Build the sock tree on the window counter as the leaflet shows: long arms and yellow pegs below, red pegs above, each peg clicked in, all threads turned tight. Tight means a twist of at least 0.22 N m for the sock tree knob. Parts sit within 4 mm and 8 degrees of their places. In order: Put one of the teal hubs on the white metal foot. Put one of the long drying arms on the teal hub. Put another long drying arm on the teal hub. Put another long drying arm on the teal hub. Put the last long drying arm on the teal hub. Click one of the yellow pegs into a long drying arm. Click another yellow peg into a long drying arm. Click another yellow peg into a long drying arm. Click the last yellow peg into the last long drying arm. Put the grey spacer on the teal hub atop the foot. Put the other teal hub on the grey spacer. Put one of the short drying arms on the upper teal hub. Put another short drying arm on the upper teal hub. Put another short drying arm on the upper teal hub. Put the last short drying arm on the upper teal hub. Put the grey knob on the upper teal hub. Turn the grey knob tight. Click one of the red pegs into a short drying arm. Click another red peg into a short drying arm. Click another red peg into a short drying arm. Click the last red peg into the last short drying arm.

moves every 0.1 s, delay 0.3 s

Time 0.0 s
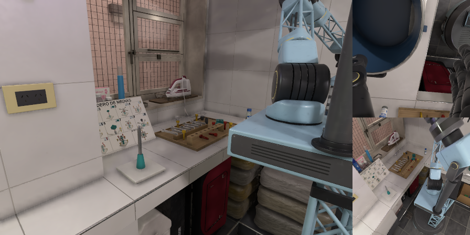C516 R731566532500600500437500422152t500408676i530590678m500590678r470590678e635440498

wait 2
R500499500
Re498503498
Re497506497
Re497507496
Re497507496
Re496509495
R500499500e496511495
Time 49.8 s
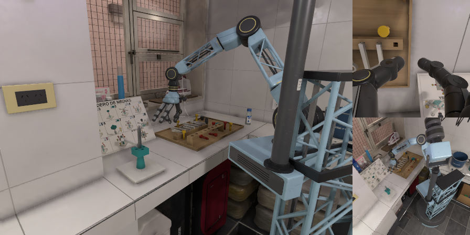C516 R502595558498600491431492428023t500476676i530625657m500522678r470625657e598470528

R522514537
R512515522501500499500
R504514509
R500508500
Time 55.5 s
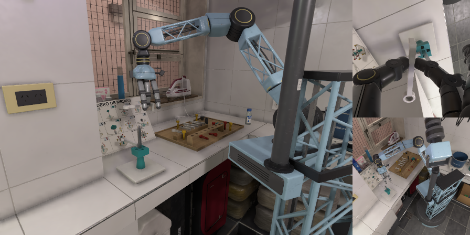C516 R468553485504600492543491410005t500485675i530595676m500513678r470595676e577466510

R486528469499489501500
R491536482499494501500
R496537492499497501500
R499536497
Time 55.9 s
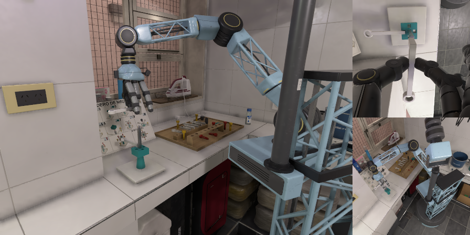C516 R458554463506600493565491424005t500485675i530595676m500513678r470595676e562472506

R500534499
R501534500
R501534501
R501533501e493513508
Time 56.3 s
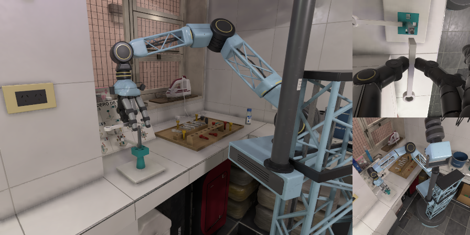C516 R455570458506600492569491429004t500485675i530595676m500513678r470595676e555478507

R500526500
R500518500
R501508500
hold
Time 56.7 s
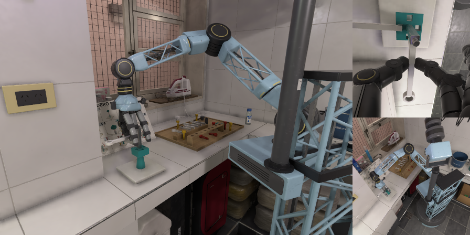C516 R455584458506600492569491429004t500485675i530595676m500513678r470595676e552483509

hold
hold
R499503501500500499500
R498506501499500498500
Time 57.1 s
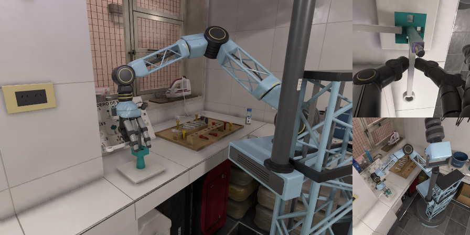C516 R455589458505600492569491429005t500485675i530595676m500513678r470595676e550485510

R498506501
R500505501
R501505500
R500507499
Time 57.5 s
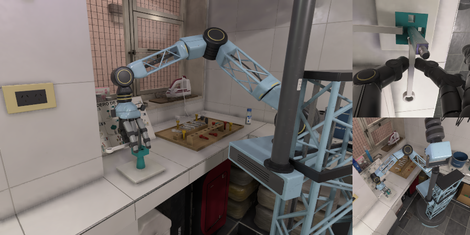C516 R455591458507599491569489429005t500485675i530595676m500513678r470595676e549486511

R500509500
R501511500
R501511500
R501510500
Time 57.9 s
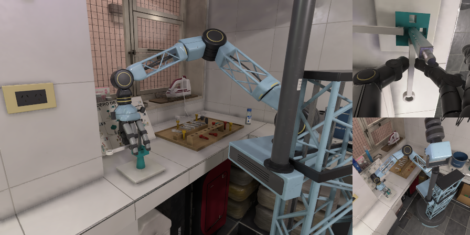C516 R455594458507599491569489429004t500485675i530595676m500513678r470595676e548488511

hold
R500501500
hold
hold
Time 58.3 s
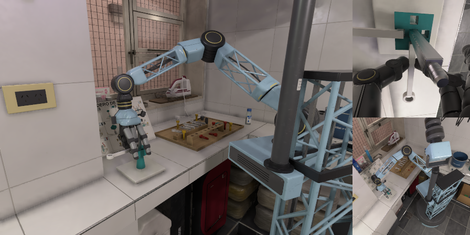C516 R455598458507599491569489429004t500485675i530595676m500513678r470595676e547489511

Rt500514494m500476488
R501499500t500505498m500491497
Rt500499500m500500501
Rm500501500
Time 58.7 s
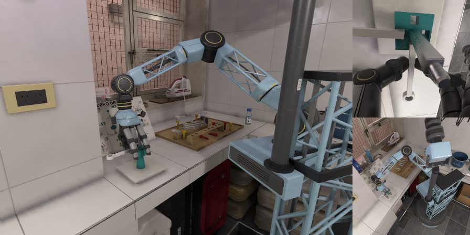C516 R455598458507599491569489429004t500485675i530595676m500513678r470595676e547489511

Rt500499500
R500498500m500500499
R500493500t500497499m500502499
R501486500t500493500i500510495m500506500r500510495
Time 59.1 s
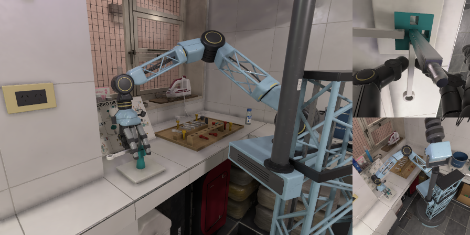C516 R455598458507599491569489429009t500483675i530595676m500515679r470595676e547489511

R501472500t500492500i500517491m500507500r500517491
R500459500t500495501i500517490m500505500r500517490
R500447501i500515490m500502500r500516489e513483494
R502442504500501499500i500512491r500514489e516481494
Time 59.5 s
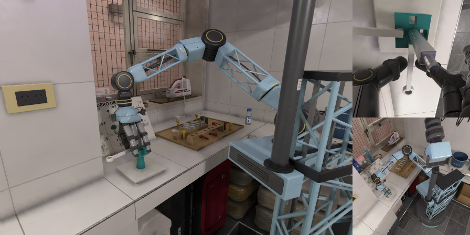C516 R455594458507599491569489429016t500480675i530600674m500519678r470599674e548488511

R507442513500504499500i500511491r500511492e522479497
R514449523501507500500r500507495e528477501
R522466538501511500500i500504496r500503497
R528484549500514499500r500501499
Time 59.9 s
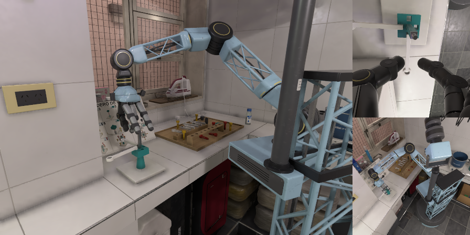C516 R455571460507599491568489428023t500476676i530619662m500522678r470619661e554480509

R530499555500516498500i500502499
R531506555500516498500r500504496
R531509554501515499500r500504496
R531509554501515499500
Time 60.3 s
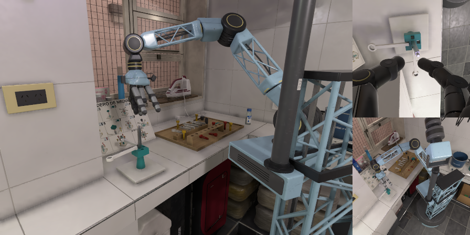C516 R465559476505599491555489417023t500476676i530624657m500522678r470622660e569471511

R530510554500516499500r500504496
R530511554500516499500r500503497
R531511554500516499500
R531512553501515499500e528499510
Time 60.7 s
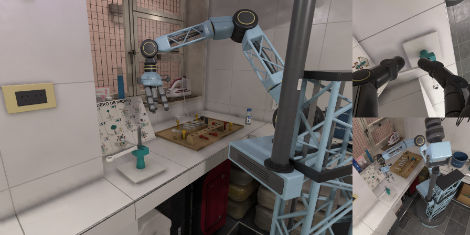C516 R478563500504599490534489407023t500476676i530625657m500522678r470622660e585466516

R530513554501515499500
R530515554500515499500
R530515553500515499500
R530516553501515499500r500503497
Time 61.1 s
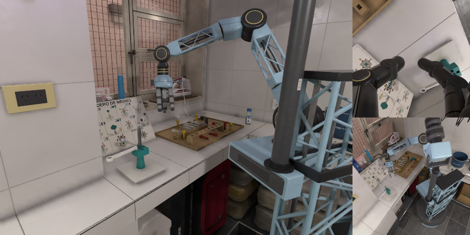C516 R491568523503599490511489401023t500476676i530625657m500522678r470621660e597464520

R529517552501515499500
R530518552500515499500
R530519552500515500500r500503497
R529519552500515500500
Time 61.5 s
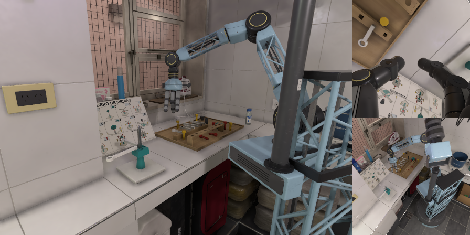C516 R504575546502599489488489401023t500476676i530625657m500522678r470621661e606466525

R529520551501515499500
R529521552501515499500r500503497
R529520551500515499500e511517518
R529520551500515499500r500503497e511519519
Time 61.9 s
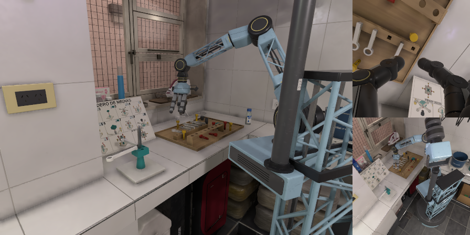C516 R517583568500599488466488407023t500476676i530625657m500522678r470619662e613470531

R529521551500515499500r500503497
R528521549500514499500r500503497
R524521542501512499500
R518521532501509499500r500505496
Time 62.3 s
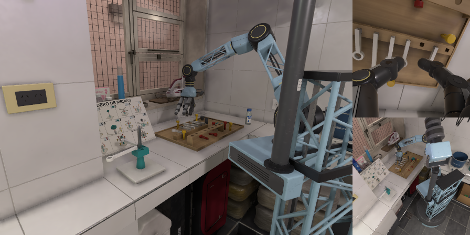C516 R529592590498599487446488417023t500476676i530625657m500522678r470617663e618477539

R510518518501505500500r500506495
R504515507501502500500
R500508501r500505496
R499502499r500505496
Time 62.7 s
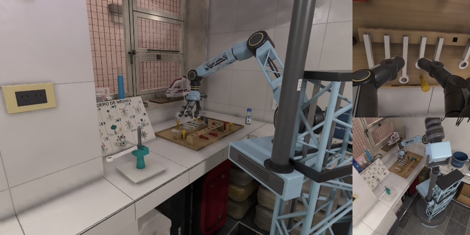C516 R538601607497599487433489427023t500476676i530625657m500522678r470617664e620485546

hold
Rr500504496
R500501500
R500507500r500502498
